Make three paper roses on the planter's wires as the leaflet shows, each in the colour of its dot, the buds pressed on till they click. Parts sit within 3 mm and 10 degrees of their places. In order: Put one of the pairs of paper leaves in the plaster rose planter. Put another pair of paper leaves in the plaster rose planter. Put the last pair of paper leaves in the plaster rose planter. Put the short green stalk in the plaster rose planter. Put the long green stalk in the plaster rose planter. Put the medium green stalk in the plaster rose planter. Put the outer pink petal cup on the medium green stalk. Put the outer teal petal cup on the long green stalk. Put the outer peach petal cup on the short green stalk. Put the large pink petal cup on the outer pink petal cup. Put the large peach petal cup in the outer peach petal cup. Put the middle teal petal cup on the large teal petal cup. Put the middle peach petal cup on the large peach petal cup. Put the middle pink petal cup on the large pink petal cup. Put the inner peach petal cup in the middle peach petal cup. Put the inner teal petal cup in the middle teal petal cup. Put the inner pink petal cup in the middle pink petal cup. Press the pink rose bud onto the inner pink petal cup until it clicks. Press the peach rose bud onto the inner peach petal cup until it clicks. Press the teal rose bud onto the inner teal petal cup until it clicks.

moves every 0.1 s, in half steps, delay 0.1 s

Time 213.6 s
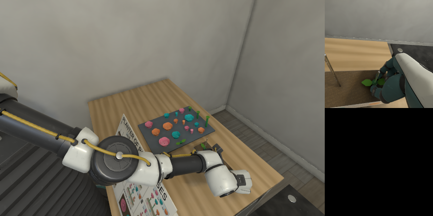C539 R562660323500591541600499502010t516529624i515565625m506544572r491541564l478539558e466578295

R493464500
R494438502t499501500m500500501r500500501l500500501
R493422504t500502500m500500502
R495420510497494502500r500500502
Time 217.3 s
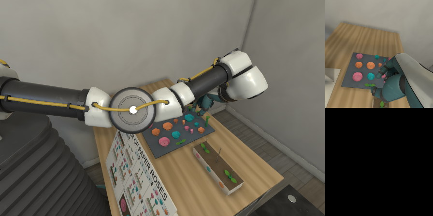C539 R526601358459591493481499598010t515529625i515564626m506543574r491541566l479539559e478556312

B497497507
B493493519
B487488533
B482484545
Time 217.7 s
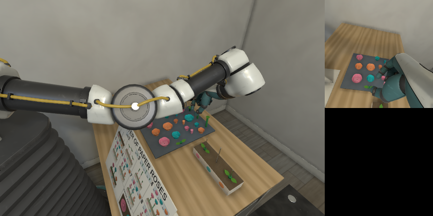C539 R526600363460591491477499597010t515529625i515564626m506543574r491541566l479539559e479556314

B479480555
B476476563
B473473571
B472472575
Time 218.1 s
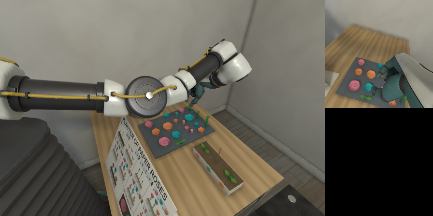C539 R522600378462591485461499592010t515529625i515564626m506543574r491541566l479539559e484556322

B471471577
B471472575
B472473573
B475475566
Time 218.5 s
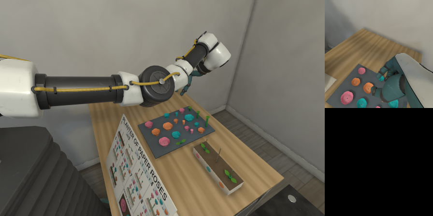C539 R513601399466591476441499581010t515529625i515564626m506543574r491541566l479539559e488556335

B478478558
B482482549
B486486539
B490491526
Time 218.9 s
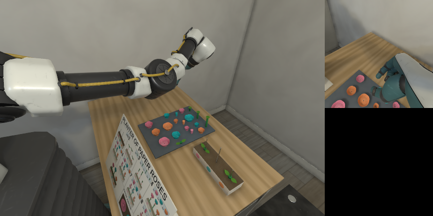C539 R503601412471591471428499570010t515529625i515564626m506543574r491541566l479539559e489556346

B495496512
hold
hold
hold
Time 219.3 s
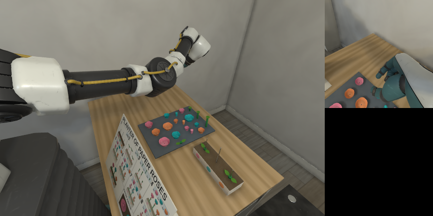C539 R501600415472591470426499567010t515529625i515564626m506543574r491541566l479539559e490557349

hold
hold
hold
hold
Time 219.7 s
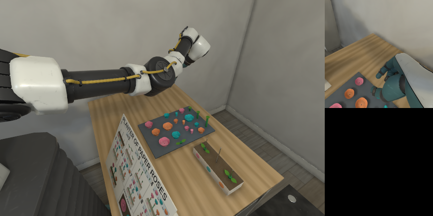C539 R501601415472591470426499568010t515529625i515564626m506543574r491541566l479539559e489556349

hold
R497504495504500500500
R500516496510498496500
R506538491517494494500
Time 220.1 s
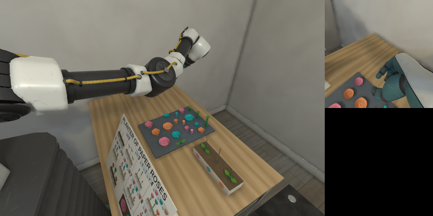C539 R501602415472592472426498567010t515529625i515564626m506543574r491541566l479539559e490557349

R511560484522490491500
R517580468523486488500
R521588451520482487500
R524590437517482489500
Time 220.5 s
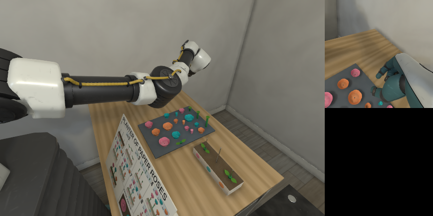C539 R505616412481597484420494560010t515529625i515564626m506543574r491541566l479539559e493560341

R525586427512484490500
R524582426511490491500
R522582422509494492500
R522582422509498492500
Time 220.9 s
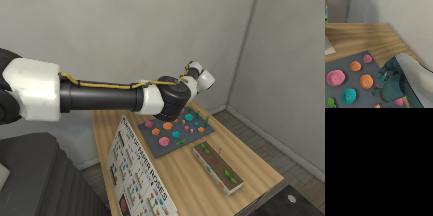C539 R511635398489599491414495552010t515529625i515564626m506543574r491541566l479539559e499562330

R519580424509500492500
R515580429508504490500
R508572441509506487500
R503554456507504489500
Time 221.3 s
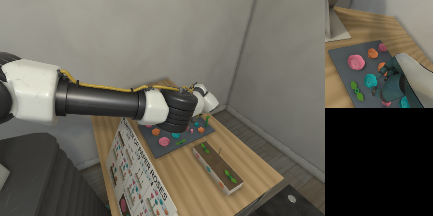C539 R515653383495600497415497552010t515529625i515564626m506543574r491541566l479539559e502563320

R499534472505502492500
R497520488
R495512496
R496506498499500498500
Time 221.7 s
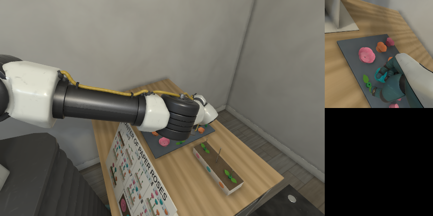C539 R516661378499600500416499554010t515529625i515564626m506543574r491541566l479539559e502565315

hold
R497496499
hold
R497496499
R498506501
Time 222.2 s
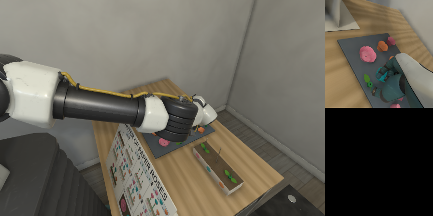C539 R516662378500600500416500554010t515529625i515564626m506543574r491541566l479539559e502566315

R497518502
R494530502
R496532500
R494524499
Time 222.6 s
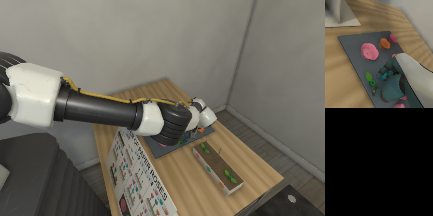C539 R516667379500600500416500554010t515529625i515564626m506543574r491541566l479539559e498571317

R494512499
R496502498
R496498498
hold
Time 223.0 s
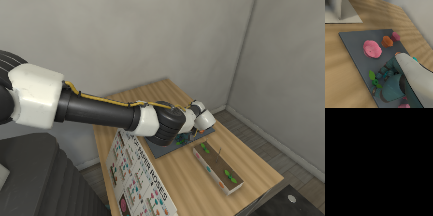C539 R516670379500600500416500554010t515529625i515564626m506543574r491541566l479539559e495576320

hold
Rt500507499i500495500
hold
Ri500494500
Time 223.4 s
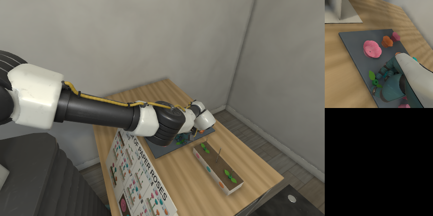C539 R516670379500600500416500554007t515532624i515563626m506543574r491541566l479539559e495576321

Rt500504500i501493499
Ri501493499
Rt501500500i501494499
Rm500500499r499500499l500500499
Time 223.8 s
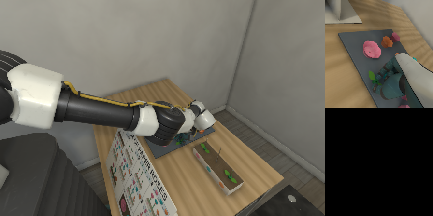C539 R516670379500600500416499553002t515536625i515561627m506543574r491541566l479539559e495576321

hold
Rt500502499i501494498r500500498
Rm500500499
Rl500500499
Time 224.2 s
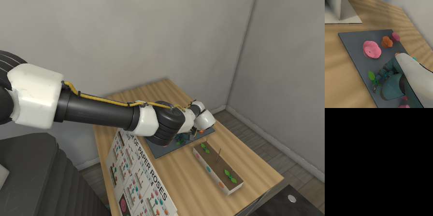C539 R516670379500600500416499554002t515535624i516560626m506544573r490540565l479539558e495576321

R500496496
R500488496
R498474501497502499500
R494454513495504503500
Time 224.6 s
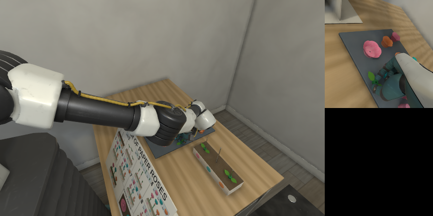C539 R516669379500600500416500554002t515534624i516558626m506544572r490540564l479539558e495575320

R492438529493506504500
R483432551492510503500
R471430570494514499500
R461434581496518498500
